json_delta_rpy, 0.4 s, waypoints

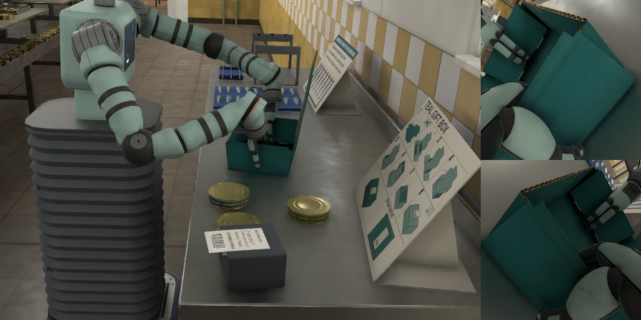R 476 -255 30, 15 -8 -99, 22 98 -5, 37, tips 13 18 104, 18 68 105, 4 67 105. L 526 -27 18, 18 1 -98, 20 98 5, 35, tips 14 -21 103, 17 -69 105, 3 -68 105. Base. Camera 380 -1629 610, 3 92 -39, 100 -2 3

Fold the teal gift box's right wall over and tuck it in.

{"right": {"position": {"x": -6.0, "y": -28.4, "z": -2.4}, "rotation": {"roll": -6.8, "pitch": 1.0, "yaw": -1.5}, "grip": 0.48, "thumb": {"thumb_x": 0.0, "thumb_y": -4.8, "thumb_z": 0.2}, "index": {"index_x": 0.0, "index_y": -4.8, "index_z": 0.0}, "middle": {"middle_x": -0.3, "middle_y": -3.0, "middle_z": 0.2}}, "left": {"position": {"x": 6.0, "y": 24.2, "z": 10.7}, "rotation": {"roll": 6.9, "pitch": -1.4, "yaw": 1.4}, "grip": 0.47, "thumb": {"thumb_x": -1.4, "thumb_y": 7.6, "thumb_z": 1.3}, "index": {"index_x": 0.4, "index_y": 5.8, "index_z": 0.2}, "middle": {"middle_x": 0.0, "middle_y": 4.0, "middle_z": -0.4}}, "base": {"forward": -0.1, "left": 0.1, "turn_left": 0.0}}
